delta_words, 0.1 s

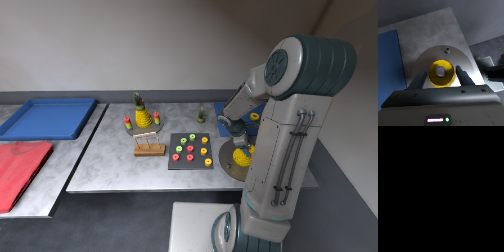R 280 603 403, 55 83 -12, -21 0 -98, 73. Base. Camera 715, 0 75 67, 100 0 0

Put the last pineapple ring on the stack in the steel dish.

R left 4 up 7 away 1 tipaway 0 B500500500
